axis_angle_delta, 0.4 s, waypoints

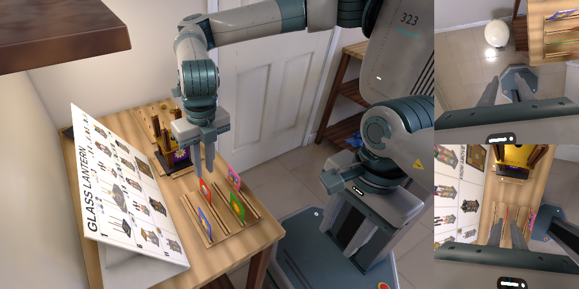R 545 -170 134, 0 0 -100, -100 -7 0, 22. L 407 141 178, 0 0 -100, 6 -100 0, 46. Base. Camera 719 265 630, -33 -67 -66, -90 45 -1

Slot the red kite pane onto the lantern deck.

right position: 0.1 0.2 -5.7; rotation: 0.44 -0.08 -0.89 1.3
left position: 0.0 0.0 0.0
base: 0.0 0.0 0.0
